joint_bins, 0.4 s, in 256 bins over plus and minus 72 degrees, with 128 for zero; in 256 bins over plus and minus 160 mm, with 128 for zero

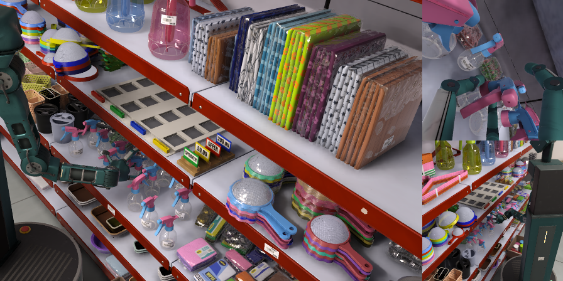R joints -24 4 76 61 -80 -20, 390 349 108, 37 90 -24, 85 -22 48, 70, tips 0 -26 152, 63 37 152, -27 16 154. Torso joints 527. Base. Camera 940 -1126 1315, -14 82 -56, 96 25 12

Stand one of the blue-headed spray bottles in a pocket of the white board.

128 128 128 128 128 128 111 128 128 128 128 128 128 132 126 127 128 128 128 128
